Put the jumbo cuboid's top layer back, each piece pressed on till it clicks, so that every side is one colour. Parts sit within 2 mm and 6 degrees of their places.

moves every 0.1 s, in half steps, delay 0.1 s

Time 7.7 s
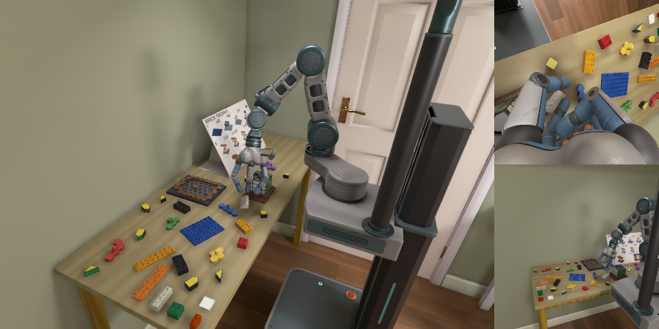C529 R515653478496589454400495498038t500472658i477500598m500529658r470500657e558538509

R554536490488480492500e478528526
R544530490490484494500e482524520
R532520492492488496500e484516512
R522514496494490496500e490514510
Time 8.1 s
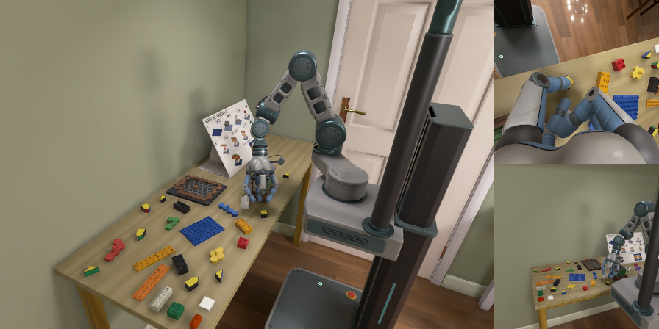C529 R525659476507585447401499486038t500472658i477500598m500529658r470500657e554543514

R510508498e494508504
hold
R500500498
hold
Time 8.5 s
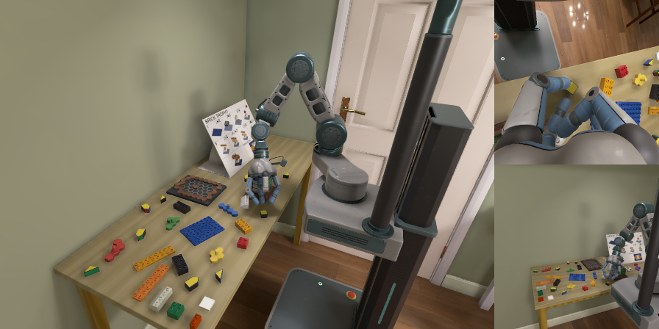C529 R526660476509584446401500484038t500472658i477500598m500529658r470500657e553544514

hold
Rr507500501
Rr515500494
Rr515500494
Rr515500493
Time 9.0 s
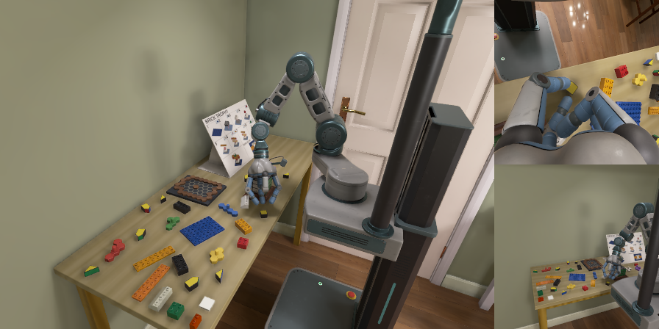C529 R526660476509584446401500484038t500472658i477500598m500529658r481500654e553544514

Rr514500492
Rr514500492
Rr513500491
Rr513500490
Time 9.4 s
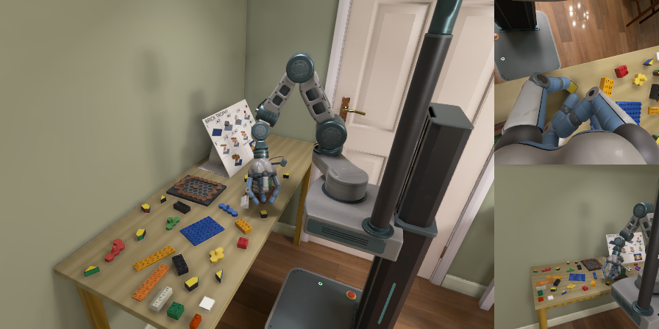C529 R526660476509584446401500484038t500472658i477500598m500529658r497500645e553544514

Rr512500490
Rr511500491
Rr510500492
Rr509500493
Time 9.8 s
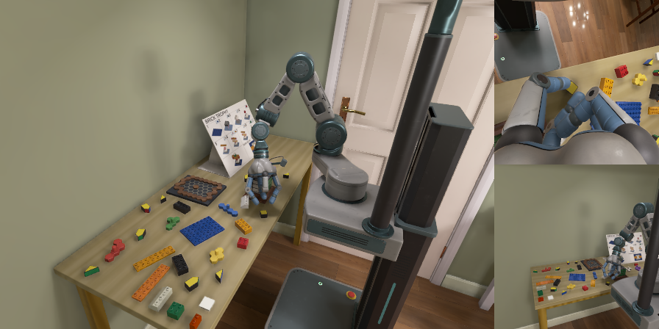C529 R526660476509584446401500484038t500472658i477500598m500529658r508500636e553544514

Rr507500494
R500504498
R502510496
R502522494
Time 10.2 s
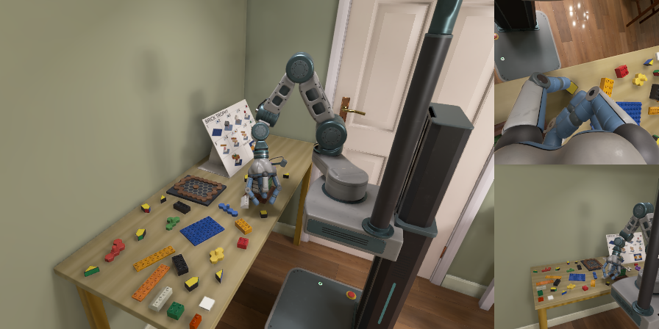C529 R526661475509584446401500484038t500472658i477500597m500529658r514500632e552545514

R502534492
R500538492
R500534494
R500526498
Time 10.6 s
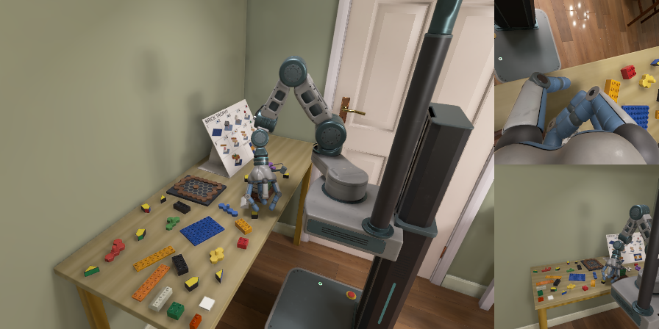C529 R527669474509584446401500484038t500472658i477500597m500529658r514500631e546549514

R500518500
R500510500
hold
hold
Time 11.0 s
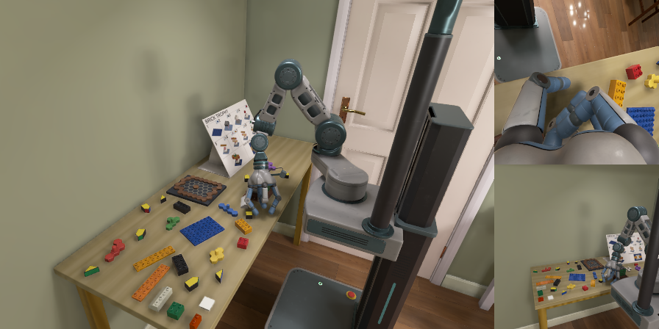C529 R527671473509584446401500484038t500472658i477500597m500529658r514500631e544551515

hold
R500488500
R500476500
R502464500
R500458500
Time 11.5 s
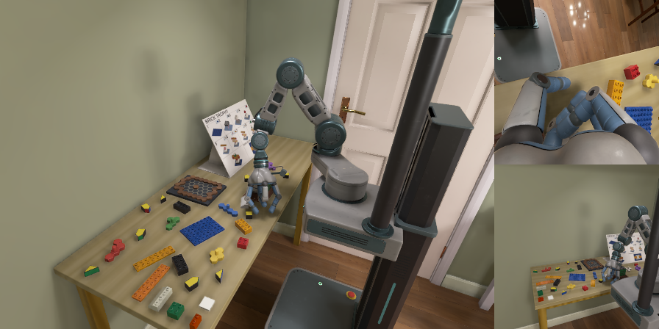C529 R527669473509584446401500484038t500472658i477500597m500529658r514500631e546549514

R500464500
R500478500
R500490500
hold
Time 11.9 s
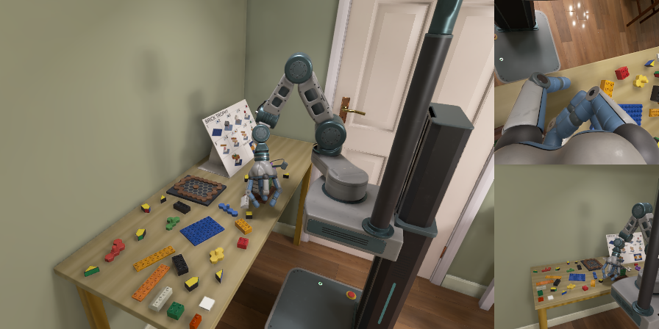C529 R527661474509584447401500484038t500472658i477500597m500529658r514500631e552544513

hold
hold
R496500500500506500500
R494498498504518502500e520498496
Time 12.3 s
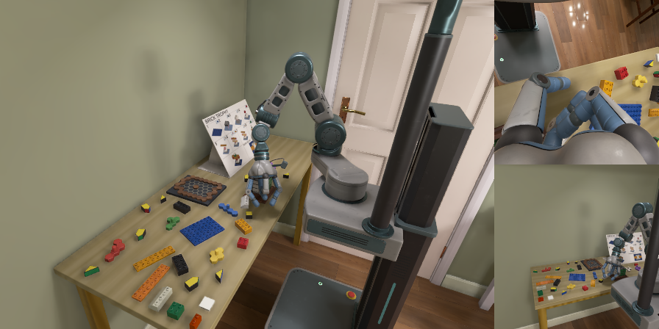C529 R526661473508584446401500485038t500472658i477500597m500529658r514500631e552544513

R490498498508532500500e542494492
R490498496510546500500e554492486
R488498494512560498500e560484477
R488496494514570498500
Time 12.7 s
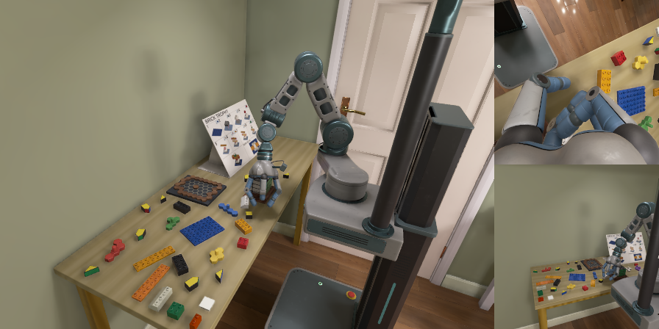C529 R524661473492588453402501518038t500472658i477500597m500529658r514500631e562542510

R486496494516572496500
R486496492514574492500e554490460
R484498492512576490500e546494462
R488496490512576490500e524496460
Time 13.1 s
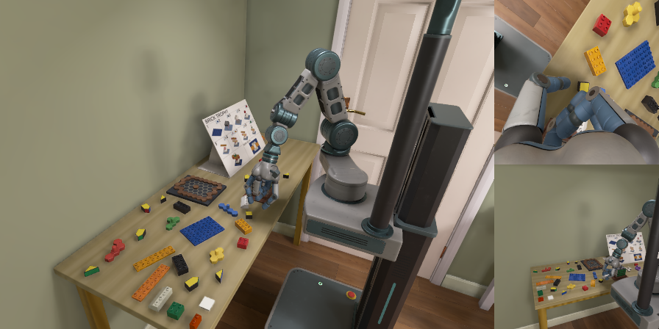C529 R520661472477592469420501560038t500472658i477500597m500529658r514500631e570539505

R482498492510572488500
R482498492508568486500
R486496494506562488500
R484498494504552490500
